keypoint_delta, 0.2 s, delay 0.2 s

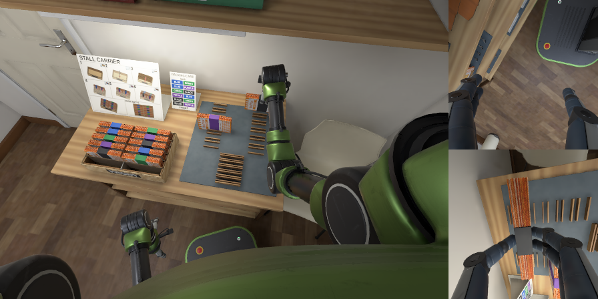R 188 697 640, 3 99 14, -18 14 -97, 20, tips 0 -18 145, 12 19 146, -12 19 146. L -278 918 58, -6 99 16, 35 17 -92, 126, tips 0 75 145, 12 -74 147, -12 -74 147. Base. Head -15 62. Camera 904, 0 89 47, 100 0 0

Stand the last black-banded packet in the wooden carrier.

R427465448500499496505497525t500509497i500491497m500493497 L500500500500500500500500500 B500500500
